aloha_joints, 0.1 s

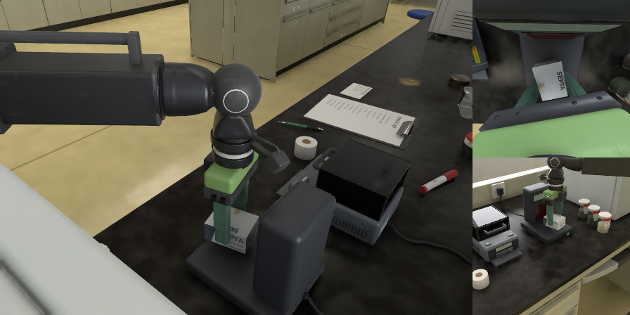R joints 50 185 0 -90 26, 501 -542 84, 0 0 -100, -97 -24 0, 58. Torso joints 640. Camera 135 -824 548, 66 49 -57, 62 -79 3
[0.877, 0.185, 0.000, -1.573, 0.451, 0.52, 0.640]

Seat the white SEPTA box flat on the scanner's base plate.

[0.891, 0.197, 0.001, -1.573, 0.619, 0.43, 0.641]
